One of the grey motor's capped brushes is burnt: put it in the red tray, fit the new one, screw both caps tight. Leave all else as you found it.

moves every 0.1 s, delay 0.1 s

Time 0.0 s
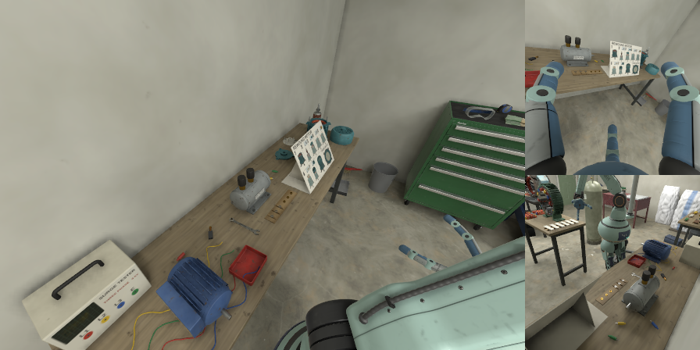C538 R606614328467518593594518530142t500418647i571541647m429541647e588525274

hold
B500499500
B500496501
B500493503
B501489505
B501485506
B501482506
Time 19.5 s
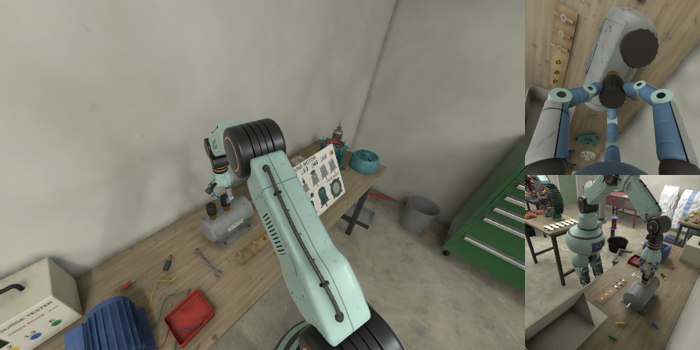C538 R460652411500600500431500573033t500475646i521514646m479512646e495550341

R500499500500443500500
R500499499500443500500
R500499499500443500500
R500499499500443500500
R500499499499442500500
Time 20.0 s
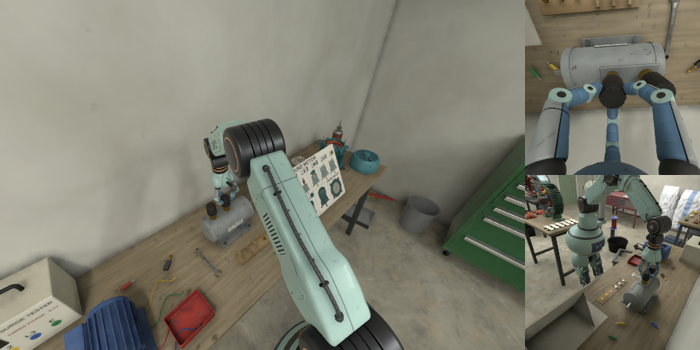C538 R460652411500600500403500474033t500475646i521513646m479512646e494550341

R500499500499442500500
R501499500500443500500
R501499499500443501500
R501499499500445500500i469476476
R501499500500455500500
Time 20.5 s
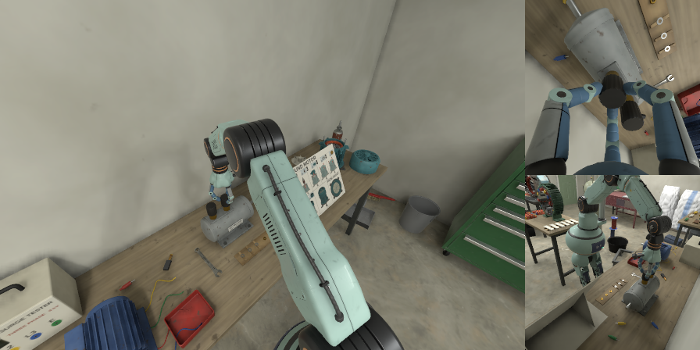C538 R460652411500600500477500403033t500475646i521513646m479512646e495550341

R501499500500469500500
R501499500500484500500
R501499500500494500500
hold
hold
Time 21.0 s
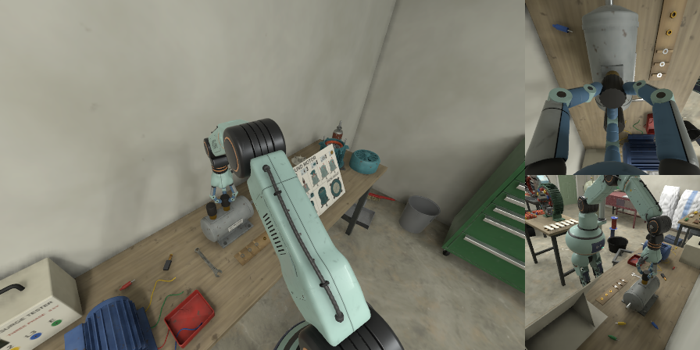C538 R460652411500600500517500401033t500475646i521513646m479512646e495550341

R501499500500502500500t500522490i475482484m526486485
R501499500500503500500t500508497i491493496m509495496
R501500500500504500500t500499500i501500500m499500500
R501500500500507500500t500497500i502501500m497501500
R501500500500518500500t500496500i504502500m496502500
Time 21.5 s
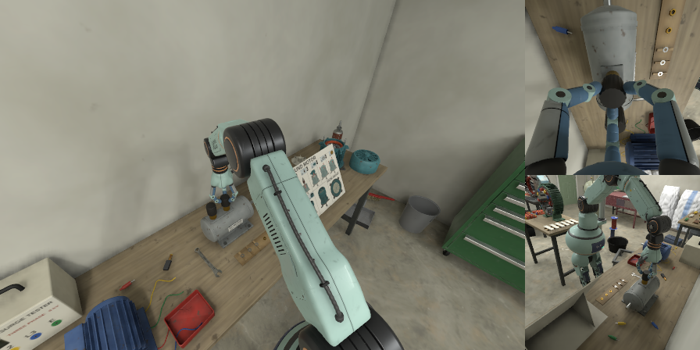C538 R460651411500600500513500401037t500473647i523514647m477513646e495550341

R500500500500531500500t500494500i505503500m495503500
R500500500500543499500t500496500m495503500
R500500500500553499500m497501500
R499500500500556500500
R499500500500556500500
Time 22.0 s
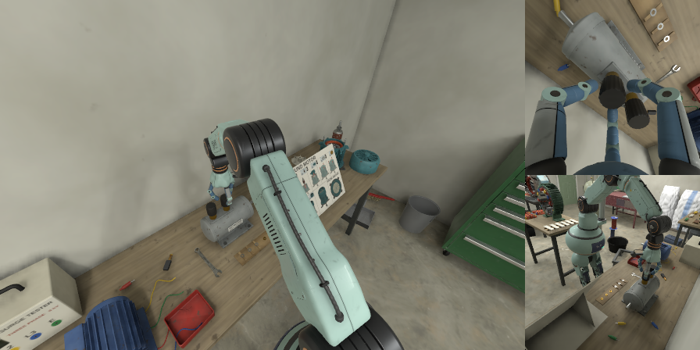C538 R460651411500600500442500419049t500468646i528516647m472516646e494550341

R500500500500557500500
R500500500500557500500
R500500500500558500500
R500500500500557500500
R500500500500557499500
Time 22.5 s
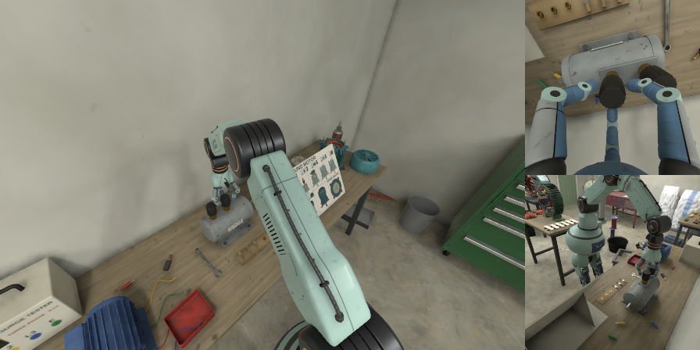C538 R460651411500600500401500512049t500468646i528517647m471516646e494550341

R500500500500558499500
R500500500500558500500
R500500500501557500500
R500500500500557500500
R500500500500557500500
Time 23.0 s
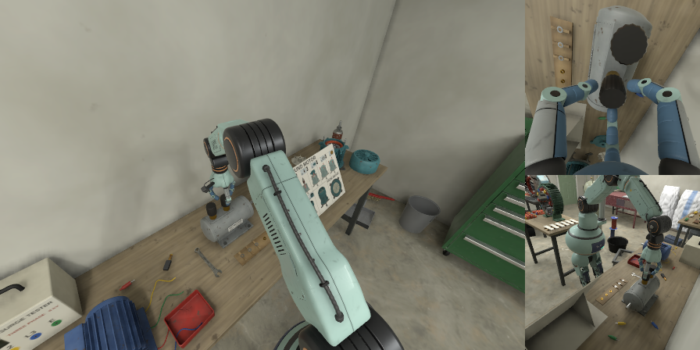C538 R460651411500600500464500593049t500468646i528516646m471516646e494550341

R500500500500558500500
R500500500500557500500
R500500500500557499500
R500500500500556499500
R500500500501557500500
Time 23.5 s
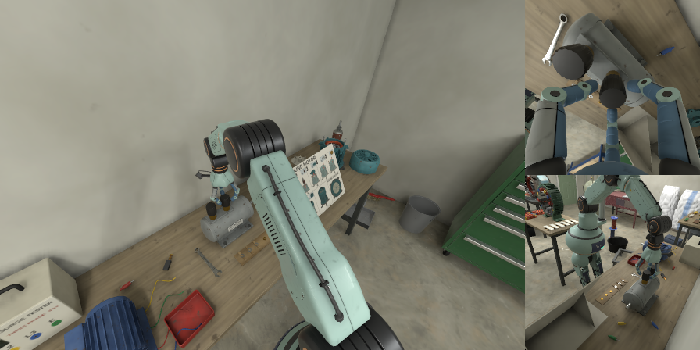C538 R460651411500600499566500575049t500468646i528516646m471516646e494550341

R500500500501555500500
R500500500500544500500
R500500500500531500500
R500500500500516500500
hold
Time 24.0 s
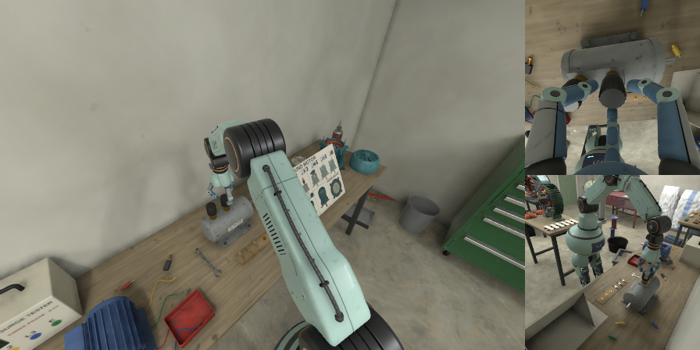C538 R460651411500600500600500505049t500468646i528516646m471516646e495550341

hold
R500500500500499500500t500505500i496497500m504498500
R500500500500498500500
R500500500500497500500t500505500m504498500
R500500500500497500500t500505500i496498500m504498500
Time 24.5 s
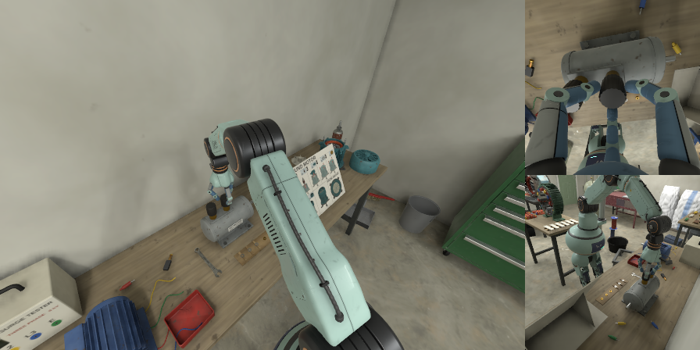C538 R460651411500600500600500505041t500472646i525514646m474514646e494550341

R500500500500497500500t500505500i496498500m504498500
R500500500500494500500t500499500i499499500m504498500
R501500500500484500500t500506498i493496498m506497498
R501500500500471500500t500517492i480488489m519489490
R500500500500458500500t500523490i475484485m525487486
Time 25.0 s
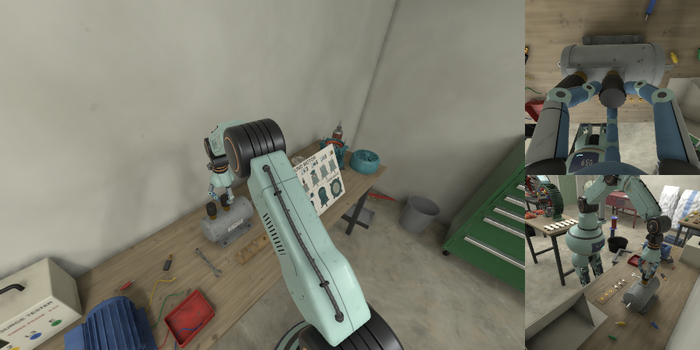C538 R460651411500600500597500524036t500474647i522514647m477512646e495550341

R500500500500448500500
R500499500500444500500t500522490i476483485m525487486
R500499500500443500500t500524488i473481482m528485483
R500499500500443500500t500527486i470479479m531484480
R500499500499443500500t500528485i469478477m533483478
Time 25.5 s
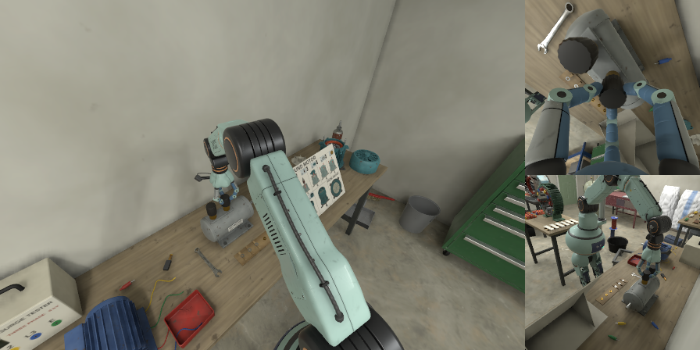C538 R460652411500600500532500595034t500475646i521514646m478511646e494550341

R500499500499443500500
R500499500500444501500
R500499500500444501500
R500499500500442500500
R500499500500442500500
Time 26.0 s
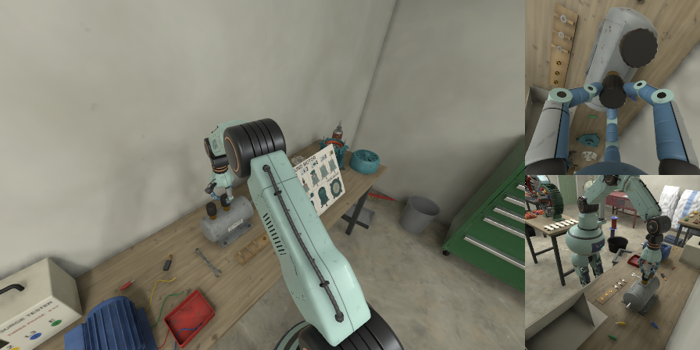C538 R460652411500600500432500573033t500476646i521514646m479512646e495550341

R500499500500443500500
R500499500499443500500i469477477
R500499499499443500500
R500499499500443500500
R500499499500443500500
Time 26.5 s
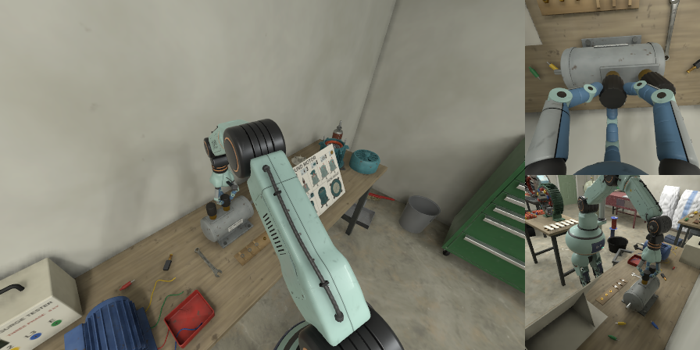C538 R460651411500600500403500474033t500476646i521514646m479512645e495550341

R500499499500443500500i470476477m532484478
R500499499499443500500
R501499499499444500500
R501499499500444501500
R501499499500455501500
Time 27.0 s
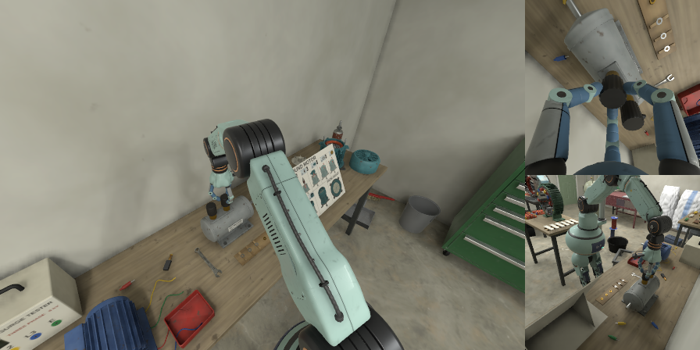C538 R460651411500600500476500403033t500476646i522513646m479512645e494550341

R501499500500469500500
R501499500500484500500
hold
hold
hold
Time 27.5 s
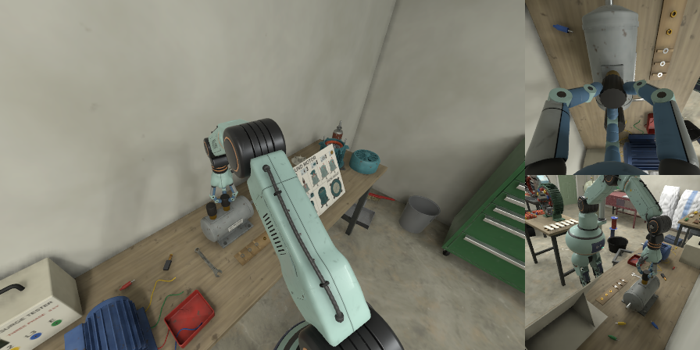C538 R460651411500600500516500401033t500476646i522513646m479512645e495550341

R501499500500502500500t500515494i483487491m517491492
R501499500500503500500t500499500i499500500m501500500
R501499500499503500500t500498500i502501500m498501500
R501500500499506500500t500496500i503502500m497502500
R501500500500518499500t500495500i504502500m496502500
R500500500500531499500t500495500i504502500m495503500
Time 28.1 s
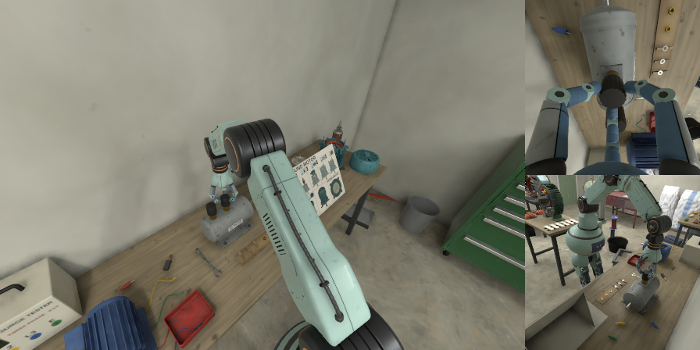C538 R460651411500600500511500401039t500472646i524514646m476514646e495550341

R500500500500544500500t500497500
R500500500501552500500
R500500500501557500500
R500500500500557500500
R500500500500557500500
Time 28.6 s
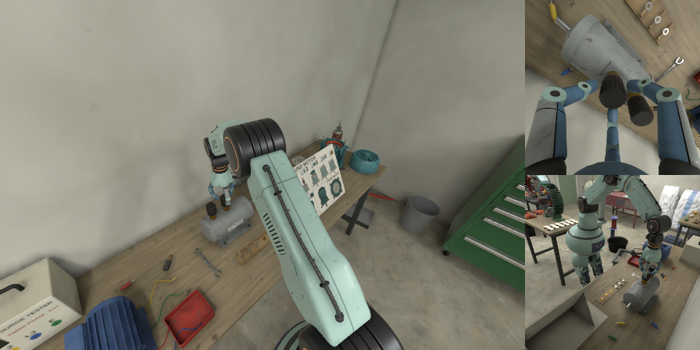C538 R460651411500600500433500426049t500468646i528516646m472517646e495550341

R500500500500557499500
R500500500500557500500
R500500500500557500500
R500500500500557500500
R500500500500557500500
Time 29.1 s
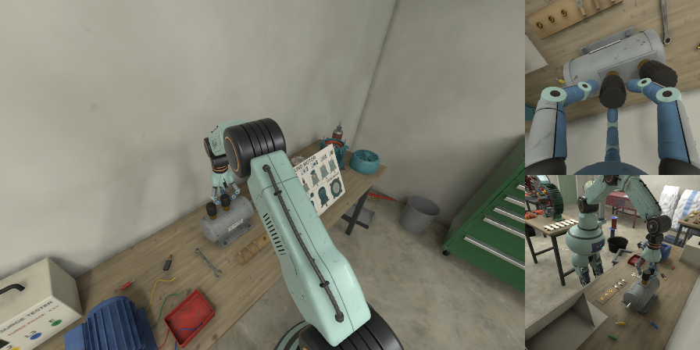C538 R460651411500600500403500524049t500468646i528516646m471517646e495550341

R500500500500558500500
R500500500500557500500
R500500500500557500500
R500500500500557500500
R500500500500557499500
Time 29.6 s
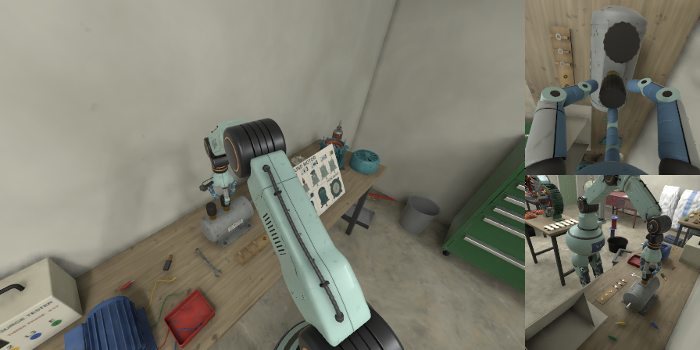C538 R460651411500600500476500597049t500468646i528516646m471517646e495550341

R500500500500557499500
R500500500501557500500
R500500500501558500500
R500500500500557500500
R500500500500555500500
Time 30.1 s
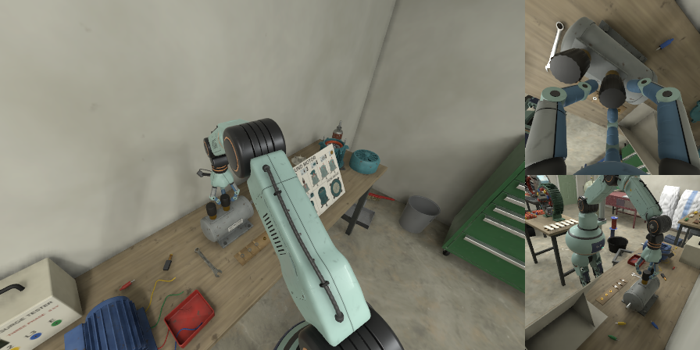C538 R460651411500600500575500567049t500468646i528516646m471517646e494550341

R500500500500544500500
R500500500500530500500
R500500500500515500500
R500500500500505500500
hold
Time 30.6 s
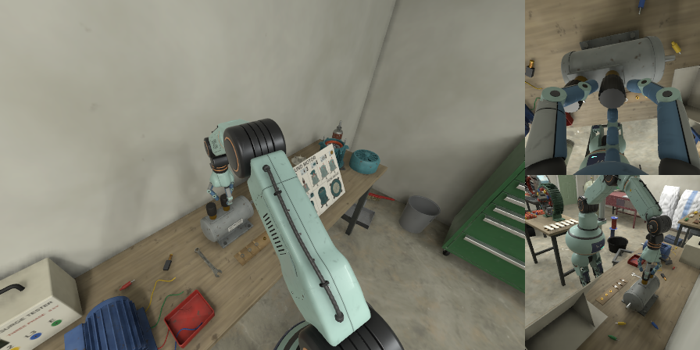C538 R460651411500600500600500503049t500468646i528516646m471517646e495550341

hold
R500500500500498500500t500505500i496498500m503498500
R500500500500497500500
Ri496498500
R500500500500498500500t500505500i496498500m503498500
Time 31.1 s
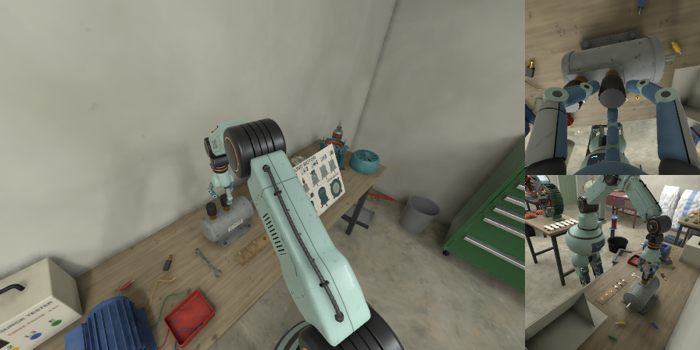C538 R460651411500600500600500504043t500471646i525515646m473516646e495550341

R500500500500496500500i496498500
R500500500500494500500t500499500i496497500m503498501
R500500500500484500500i501500500m503498501
R500500499500471500500m504498501
R500500499500458500500t500502499i498498499m501500499
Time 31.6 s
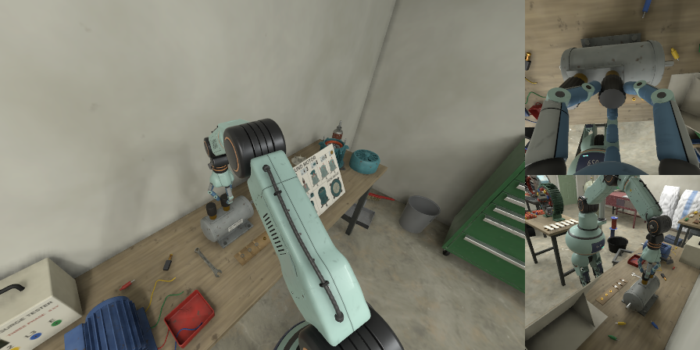C538 R460651411500600500598500518038t500472647i522514647m476513647e495550341

R500500500500448500500t500513496i484490493m514492493
R500500501500443500500t500523490i471483484m527485484
R500499500500442500500t500528486i465478476m534481477
R500499500500443500500i467478476m533483477
R500499500499443500500t500527486
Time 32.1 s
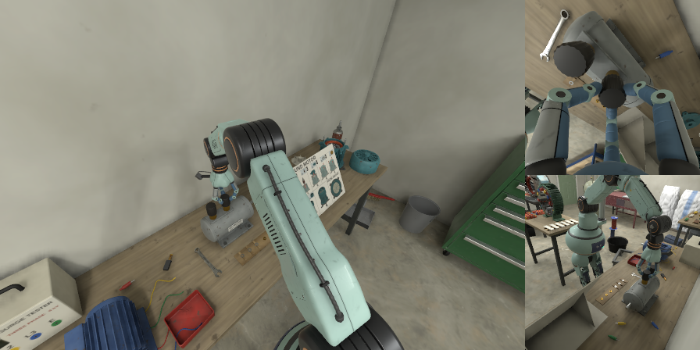C538 R460651411500600500543500590033t500475646i520515646m479511646e495550341

R500499500499443500500i468477477m533484478
R500499500500442501500
R500499499500443501500
R500499499500443500500
R500499499500442500500
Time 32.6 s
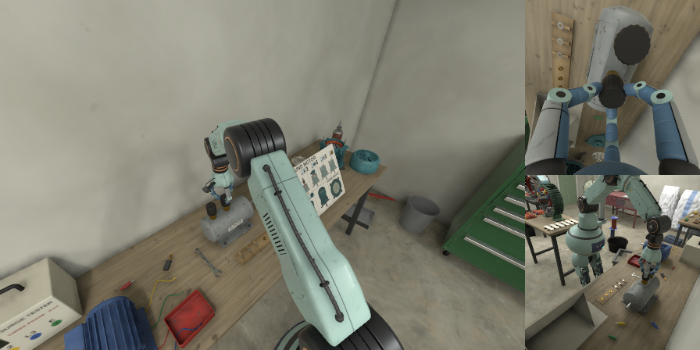C538 R460651411499600500441499581033t500475646i520515646m479511646e495550341

R500499499500443500500i469476476
R500499499500443500500
R500499499499442500500
R500499499499442500500
R501499499500443500500
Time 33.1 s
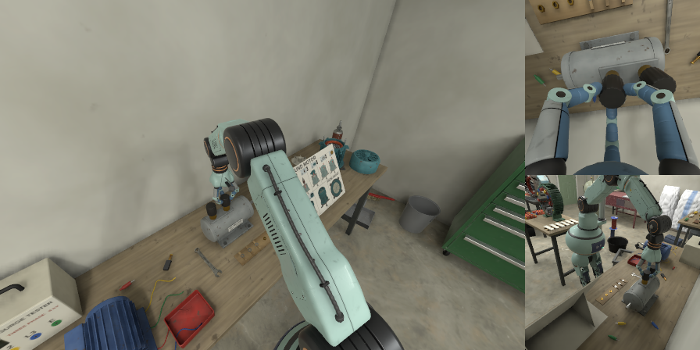C538 R460651411500600500401500485033t500475646i520514646m479511646e495550341

R501499499500443500500i469476476m533485478
R501499500500442500500
R501499500500443500500
R501499500500445500500
R501499500500456500500
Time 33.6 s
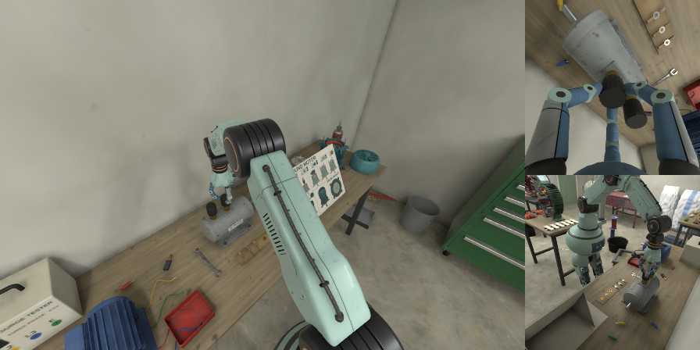C538 R460651411500600500467500405033t500475646i520514646m479511646e495550341

R500499500500469500500
R500497500500484500500m532485480
R501495500
R501496500500499500500t500522489i473480482m526488486
Rt500519491i476481485m522490489
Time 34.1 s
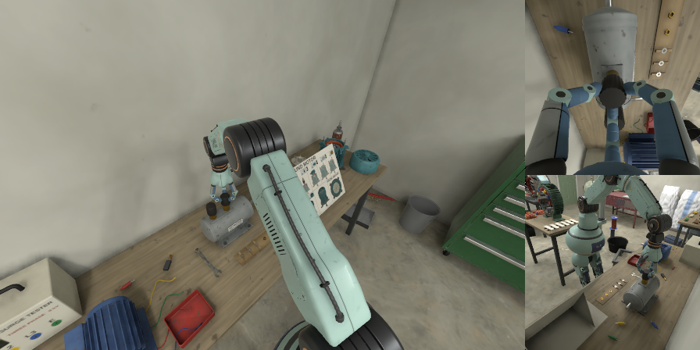C538 R460650411500600500516500401033t500475646i521513646m480512645e495549341

hold
R500500500t500520491
R500499500
R500494500
R500486500
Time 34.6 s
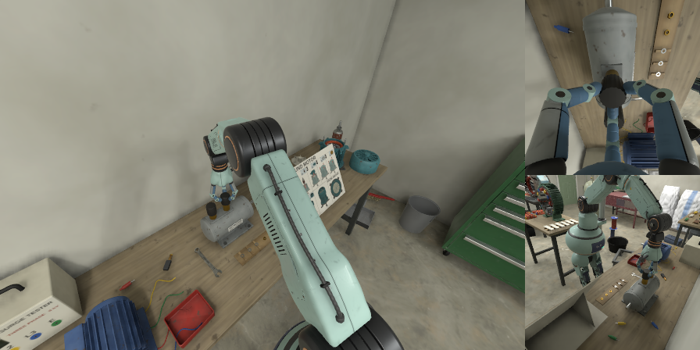C538 R460649411500600500516500401034t500475646i522513647m480512645e495549341

R500475500
R500468500
R500472500
R500481500i474482484m521489489
R500491501
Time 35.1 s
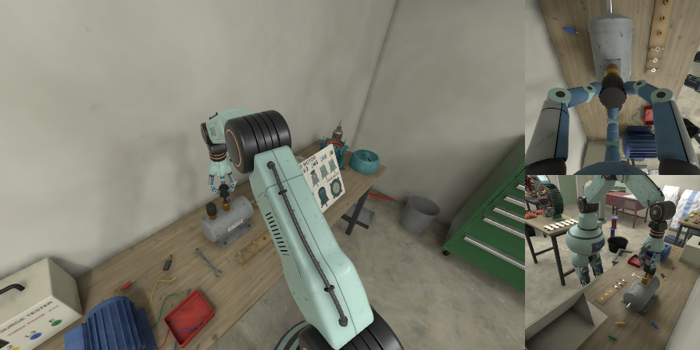C538 R460637411500600500516500401034t500475646i522513647m480512645e496544338

hold
hold
hold
R499500493
R499501485499500499500
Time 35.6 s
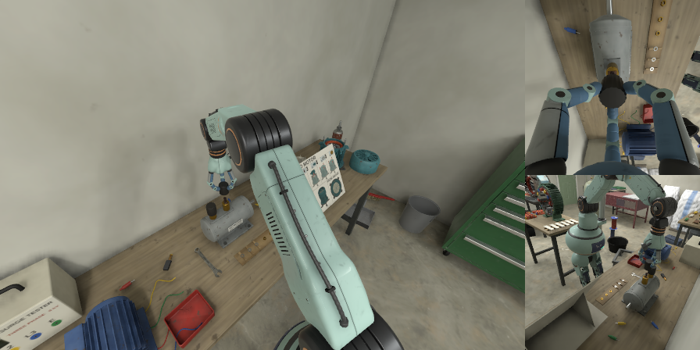C538 R460634411500600500516500401034t500475646i522513646m480512645e497544337

R498501474498500498500
R496503463496499498500i474483484m520488490
R493506453495498497500
R489511449495497496500t500522490i473482482m522488488
R483518450496496497500t500524488i470479479m526486485
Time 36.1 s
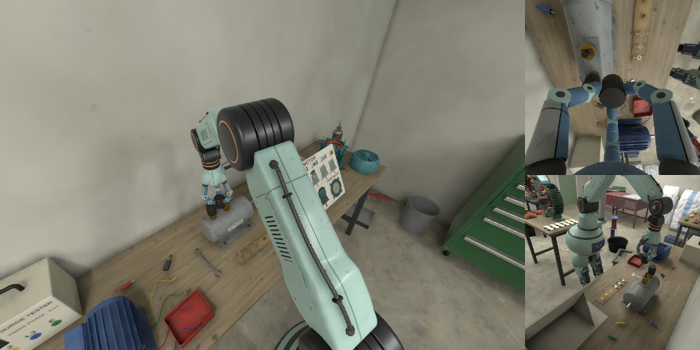C538 R457637391504600495518494402034t500475646i521514646m479511646e495537330

R479525454497496499500t500527486i468478476m529484482
R476532461499496501500t500528485i467477475m531484481
R474537466501496502500
R473541470503496502500
R474544473503496503500
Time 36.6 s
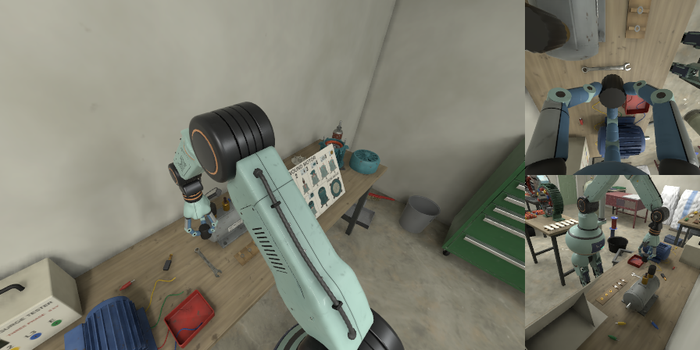C538 R444653369505600494526493404033t500475646i521513646m480511646e487536323

R477546478503497504500
R481549482503497503500
R485550487503498503500
R490549491502499502500
R495541495
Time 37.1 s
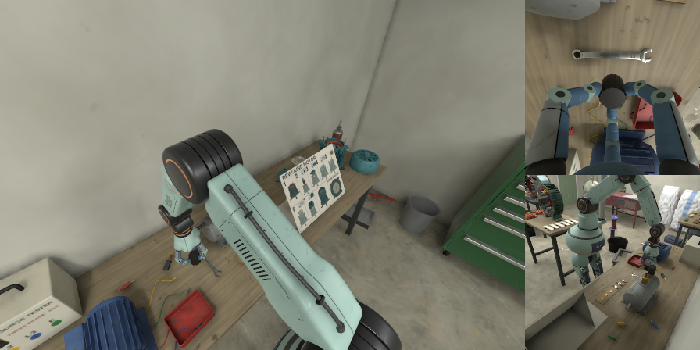C538 R433680359501600499531499405033t500475646i521514646m480511646e474548323

R498531499
R500521500
R501513500t500522489i472480481m524487487
R500506500t500520491i475481484m521489490
hold
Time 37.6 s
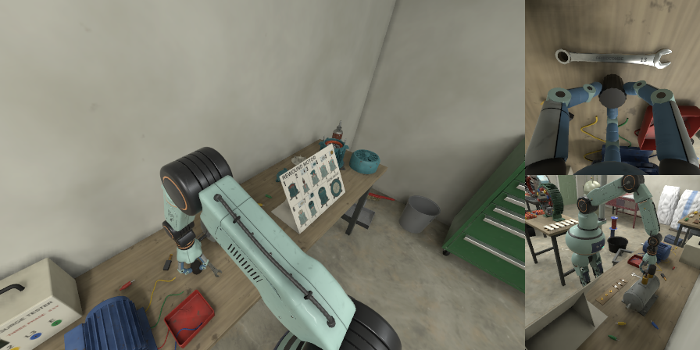C538 R432693359500600500531500405033t500475645i521514646m480512646e469559327

Rt500522489i472479481m524487487
Rt500525488i469478478m528485484
Rt500520491i474482484m523488488
Rt500507497i491493496m508496497
Rt500499500i501500500m499501500
Rt500497500i503501500m497502500
Rt500495500i504502500m496502500
Rt500493500i506503500m493504500
Rt500495501i505502500
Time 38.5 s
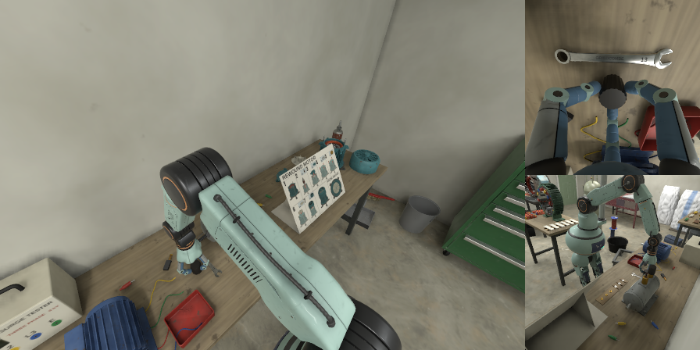C538 R432694358500600500531500405040t500471646i524515646m477513646e468559327

Rt500498501i503501500m497502501
R500499500
R500494500
R501486500
R502473501500502500500
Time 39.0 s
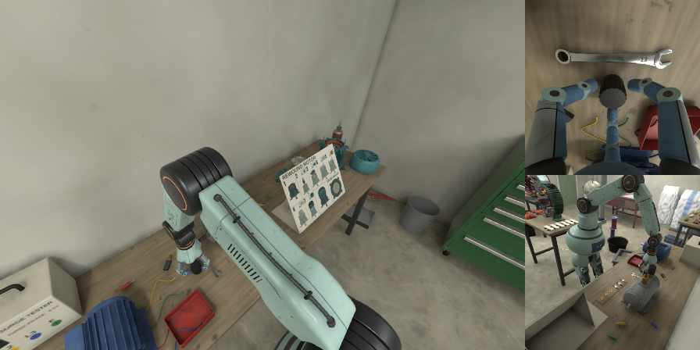C538 R432693358500600500531500405050t500467647i529517647m472516647e469558326

R505462503499505500500
R512454509498511499500
R521452515498517497500
R527454522498523497500
R529457527499527498500
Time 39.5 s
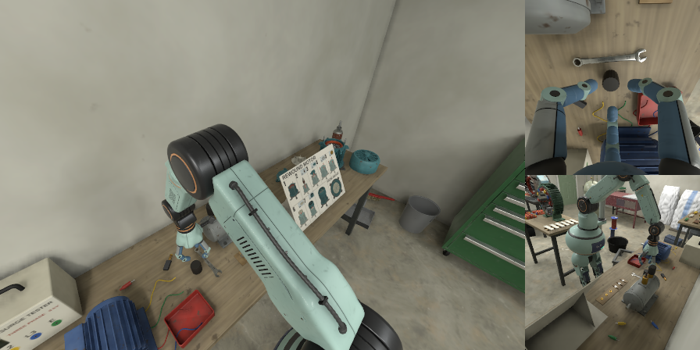C538 R438672362501600498516498401050t500467647i529517647m472516647e478544323

R526459531500529498500
R522460535501531498500
R517462541501529499500
R514466545502525500500
R513473549502520500500
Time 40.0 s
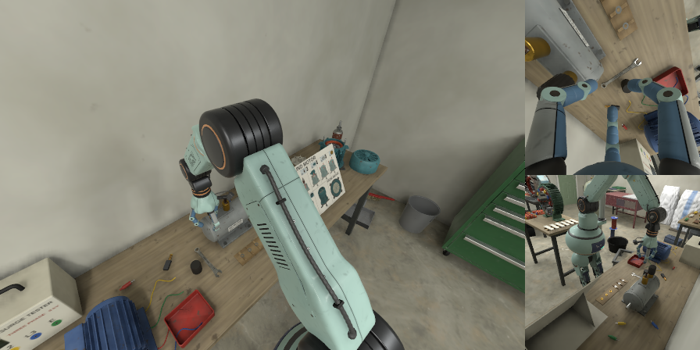C538 R451649380502600497462498408050t500467647i529517647m472516647e491535325

R514479552502516500500
R514492552502513501500
R513505549502510501500
R508522532501506500500
R503532514
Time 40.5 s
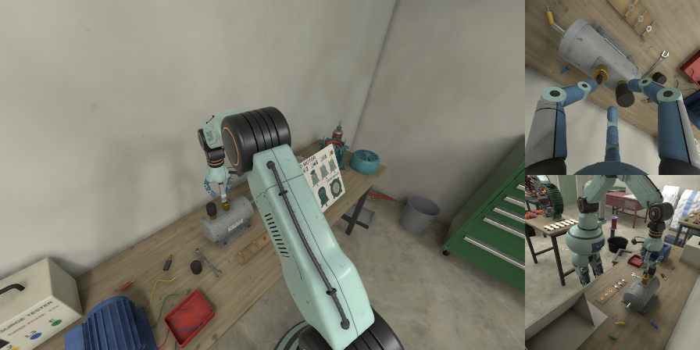C538 R459641407500600499436500423050t500467647i529517647m472516647e495544337

R500527503
R500518500
R501509499
hold
hold
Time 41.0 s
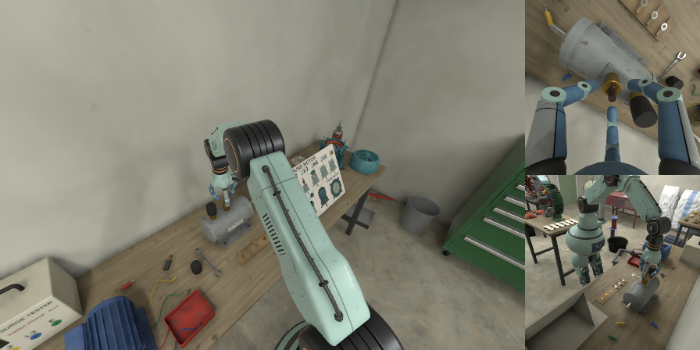C538 R460653411500600500435500424050t500467647i529517647m472516647e494551342

hold
Rt500505500i496497500m505497500
hold
Rt500505500i496497500m505497500
Rt500505500i496498500m505497500
Rt500505500i496498500m505497500
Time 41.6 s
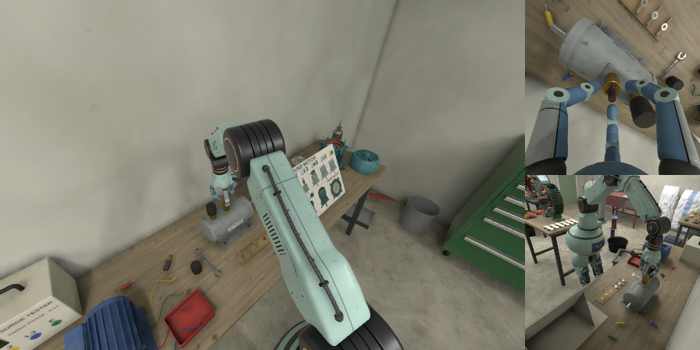C538 R460653411500600500435500424041t500472647i525514647m476514647e494551342

Rt500505500i496498500m505497500
Rt500505500i496498500m505497500
Rt500505500i496498500m505497500
Rt500505500i496498500m505497500
Rt500505500i496497500m505497499
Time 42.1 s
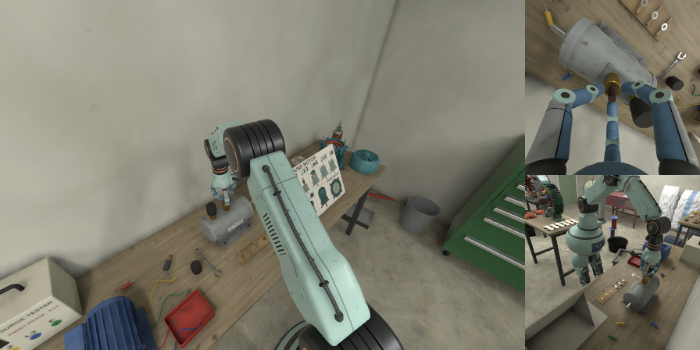C538 R460653411500600500435500424026t500480647i520511647m483510647e494551342

Rt500505500i496497500m506497499
Rt500505500i496497500m505497500
Rt500505500i495498500m504498500
Rt500505500i495498500m500500499
Rt500500499i495498500
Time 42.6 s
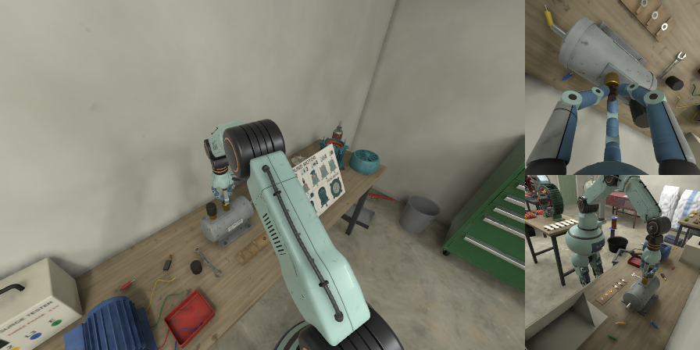C538 R460653411500600500435500424012t500487647i514508647m489506647e494551342

Rt500499499i495497500m500500499
Ri495497500m500499500
Rt500506498i496497497m505497498
Rt500510497i492495494m510494495
Rt500510496i492495493m511494494
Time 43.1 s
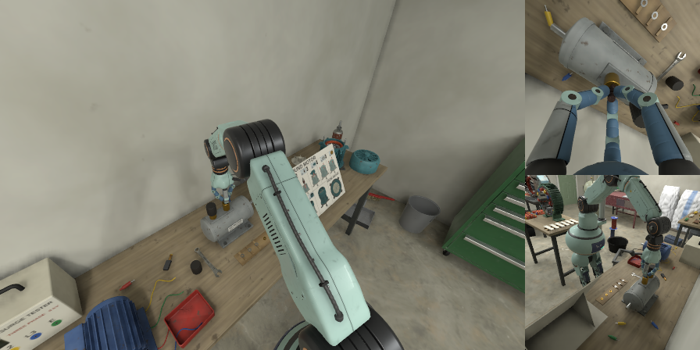C538 R460653411500600500435500424009t500487646i509505647m488507647e494551342

R500499500
R500494500t500507496i492495495
R500488500
R500479500
R500471498499501500500
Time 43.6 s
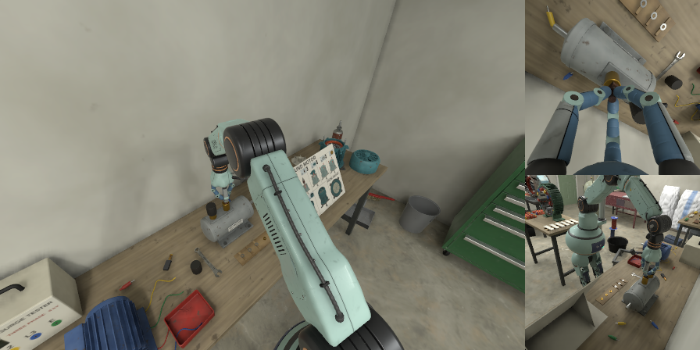C538 R460650411500600500435500424007t500489646i509505646m489507646e495549341

R502466488496506500500
R505470476492513499500
R507492463487518499500
R507517454483520499500t500509496i490495494m512492493
R505530452481521498500t500510495i488494493m513491492
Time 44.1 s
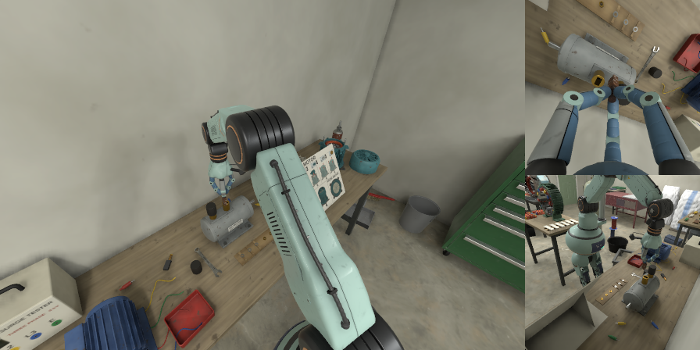C538 R462637400500599489423493437007t500489646i509505646m489507646e497541336

R503535452481522498500t500511495m514491491
R499535452481522499500
R495534450480523500500
R490531450481522502500
R486527449483522503500
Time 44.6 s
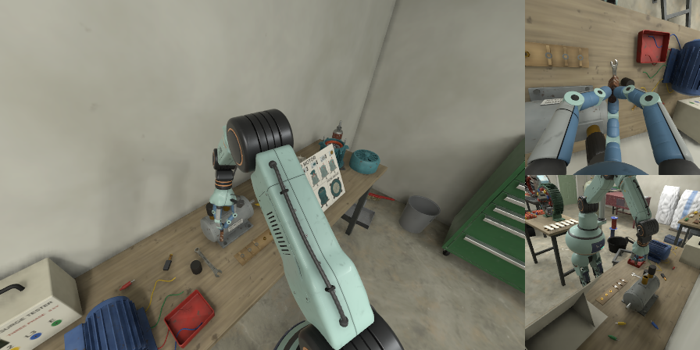C538 R461655373490590457405478478006t500490646i509506646m489507646e497545338

R483521447486520504500
R480516445488518506500
R478511446490515507500
R477510445492514507500
R477512446494512507500
